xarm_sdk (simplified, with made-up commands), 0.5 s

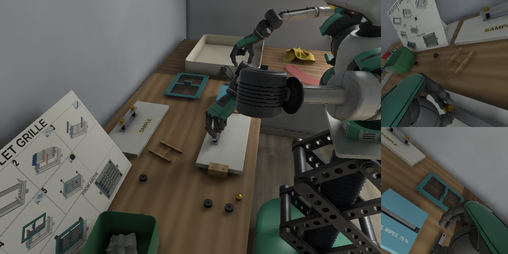R 411 -342 155, 0 -1 -100, 100 0 0, 34, tips 14 23 124, 24 71 126, 7 72 126, -10 40 66, -21 39 60. L 446 88 78, -1 0 -100, -66 -75 0, 9, tips 15 -32 124, 24 -56 126, 6 -57 125, -10 -41 62, -21 -39 56. Camera 334 862 638, 21 -79 -57, -97 -25 0
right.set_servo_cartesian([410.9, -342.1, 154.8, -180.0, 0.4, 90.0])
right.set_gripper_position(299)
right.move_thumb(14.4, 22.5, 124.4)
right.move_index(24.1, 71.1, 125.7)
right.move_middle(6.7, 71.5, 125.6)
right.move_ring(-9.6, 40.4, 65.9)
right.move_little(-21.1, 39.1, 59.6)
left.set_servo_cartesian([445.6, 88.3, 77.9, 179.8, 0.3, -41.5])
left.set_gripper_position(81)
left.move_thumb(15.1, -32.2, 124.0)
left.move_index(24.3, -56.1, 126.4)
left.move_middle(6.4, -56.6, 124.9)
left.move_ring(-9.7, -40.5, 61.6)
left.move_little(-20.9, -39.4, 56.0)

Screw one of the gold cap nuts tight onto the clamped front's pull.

right.set_servo_cartesian([410.8, -342.3, 154.9, -180.0, 0.4, 90.0])
right.set_gripper_position(300)
right.move_thumb(14.5, 22.4, 124.4)
right.move_index(24.0, 71.1, 125.7)
right.move_middle(6.7, 71.6, 125.6)
right.move_ring(-9.6, 40.1, 65.7)
right.move_little(-20.9, 39.1, 59.7)
left.set_servo_cartesian([445.7, 88.0, 77.1, 179.7, 0.1, -98.7])
left.set_gripper_position(0)
left.move_thumb(17.1, -49.1, 118.8)
left.move_index(21.4, -43.5, 121.1)
left.move_middle(5.4, -49.5, 121.2)
left.move_ring(-9.6, -41.4, 56.9)
left.move_little(-21.1, -40.4, 52.6)
